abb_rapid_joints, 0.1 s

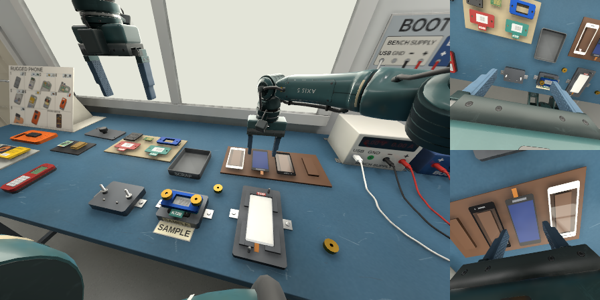R joints 113 0 -118 55 -55 82 -136, 555 -4 50, 0 -1 -100, -6 100 -1, 70. L joints -20 137 39 84 133 -101 23, 419 327 258, 0 0 -100, 0 -100 0, 110. Torso joints 251. Base. Head 13 35. Camera 115 21 347, 80 19 -57, 23 -97 0
T_ROB_R: MoveAbsJ [112.9,-0.3,-118.3,55.4,-55.5,82.2,-135.9], vmax, fine, tool0;
T_ROB_R: g_MoveTo 70.3;
T_ROB_L: MoveAbsJ [-20.0,137.3,38.6,84.4,133.5,-101.4,23.5], vmax, fine, tool0;
T_ROB_L: g_MoveTo 110.0;
Set_torso [251.5];
Set_base [0.0,0.0,0.0];
Set_head [13.5,34.7];

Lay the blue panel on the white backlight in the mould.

T_ROB_R: MoveAbsJ [112.8,-0.3,-118.4,55.6,-55.6,82.0,-135.8], vmax, fine, tool0;
